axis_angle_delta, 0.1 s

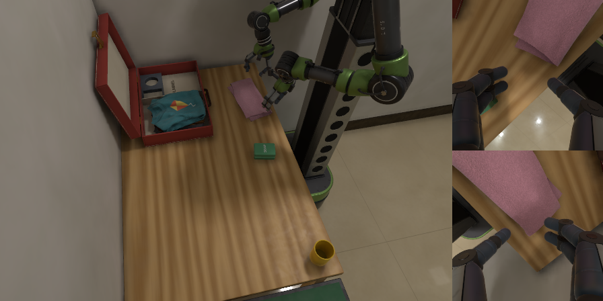R 209 -160 102, 28 -2 -96, 84 -48 25, 48, tips 0 -33 145, 12 32 146, -12 32 146. L 196 68 106, 33 -1 -94, -80 -53 -28, 57, tips 0 38 146, 12 -36 147, -12 -36 147. Base. Camera 591 953 1050, -13 -58 -80, -98 21 1

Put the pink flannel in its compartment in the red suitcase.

right position: 0.4 1.2 0.4; rotation: 0.16 0.30 -0.94 12.2; gripper: 4.9; thumb: 0.0 -0.1 0.0; index: 0.0 0.1 0.0; middle: 0.0 0.1 0.0
left position: 0.7 2.9 0.5; rotation: -0.30 0.13 0.94 10.6; gripper: 6.2; thumb: 0.0 0.2 0.0; index: 0.0 -0.2 0.0; middle: 0.0 -0.2 0.0
base: 0.0 0.0 0.0
